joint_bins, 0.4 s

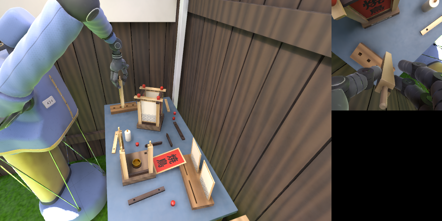R joints 135 -3 -100 114 -57 34 -22, 460 256 1078, 0 1 -100, -57 -82 -1, 20, tips 0 -20 177, 15 29 178, -15 16 178. Torso joints 591. Base. Camera 735 -776 1626, 4 80 -60, 100 -1 5

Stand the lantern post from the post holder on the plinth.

135 156 109 141 133 131 49 9 128 128 128 128 128 128 128 128 128 128 128 128 128
